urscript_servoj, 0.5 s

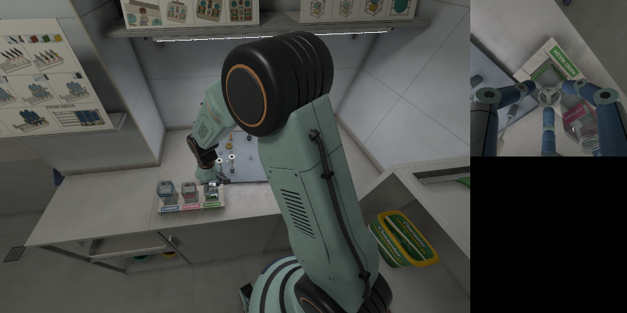R joints -17 28 113 -1 34 -74, 426 137 938, -1 1 -100, -3 100 1, 42, tips 0 -29 146, 25 15 146, -26 15 146. Torso joints 312. Base. Camera 41 182 1561, 61 -24 -76, -37 -93 0
servoj([-0.2980, 0.4895, 1.9774, -0.0183, 0.5951, -1.2905])
rq_move(179)
set_thumb([0.000, -0.029, 0.146])
set_index([0.025, 0.015, 0.146])
set_middle([-0.026, 0.015, 0.146])
set_torso([0.312])
set_base([0.000, 0.000, 0.0000])

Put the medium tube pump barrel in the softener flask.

servoj([-0.2118, 0.4418, 1.8970, -0.0049, 0.7202, -1.3152])
rq_move(177)
set_thumb([0.000, -0.030, 0.147])
set_index([0.026, 0.015, 0.146])
set_middle([-0.026, 0.015, 0.147])
set_base([0.000, 0.000, 0.0001])
